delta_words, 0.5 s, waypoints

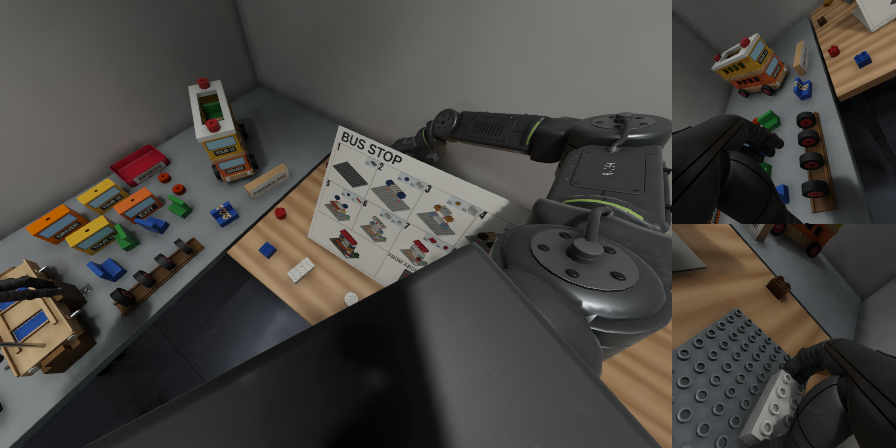R 198 536 533, 0 100 1, -88 0 48, 58, tips 12 4 104, 20 75 105, 5 75 105, -8 36 47, -18 35 43. L -470 368 43, 1 100 0, -24 0 -97, 81, tips 13 10 103, 18 -89 104, 3 -90 105, -11 -90 102, -24 -88 86. Base. Camera 559, 0 86 51, 100 0 0

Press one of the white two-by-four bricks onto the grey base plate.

R right 1 down 1 tipaway 0 open 1t500499500i500501500m500501500r500500500l500500500 L away 1 tipaway 0 B500500500
